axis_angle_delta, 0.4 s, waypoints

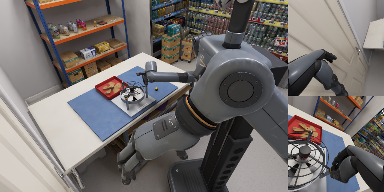R 352 -459 166, 2 1 -100, 8 -100 -1, 16, tips 17 28 124, 25 61 125, 6 60 124, -14 42 57. L 430 416 615, 0 0 -100, -100 0 0, 96, tips 17 13 122, 29 -106 123, 6 -107 125, -18 -107 121. Base. Camera 459 601 946, -6 -76 -65, -99 12 -5

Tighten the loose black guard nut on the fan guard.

right position: 0.0 0.0 0.1; rotation: 0.00 0.00 -1.00 5.0; gripper: 2.1; thumb: 0.0 -0.3 0.0; index: 0.0 0.3 0.0; middle: 0.0 0.1 0.0; ring: 0.0 -0.1 0.0
left position: -0.1 0.0 0.0
base: 0.0 0.0 0.0
